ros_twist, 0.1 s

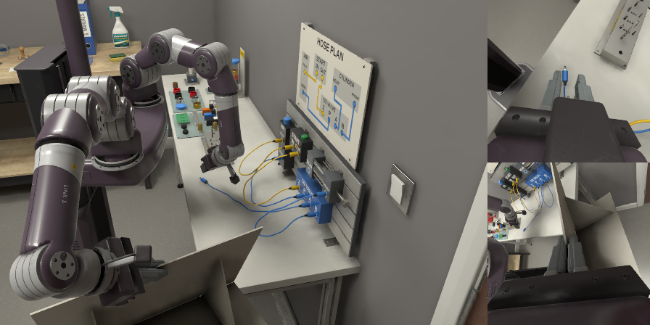R 224 -588 309, 49 61 -62, 36 -79 -49, 7. L 268 136 83, -39 63 -67, 85 53 1, 27. Base. Camera 367 -1121 847, 2 86 -51, 100 -2 0

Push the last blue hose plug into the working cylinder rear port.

right_twist: {linear: {x: 0.000, y: 0.000, z: 0.000}, angular: {x: 0.00, y: 0.00, z: 0.00}}
right_gripper: {position: 0.000}
left_twist: {linear: {x: 0.000, y: 0.000, z: 0.000}, angular: {x: 0.00, y: 0.00, z: 0.00}}
left_gripper: {position: 0.027}
cmd_vel: {linear: {x: 0.000, y: 0.000}, angular: {z: 0.00}}
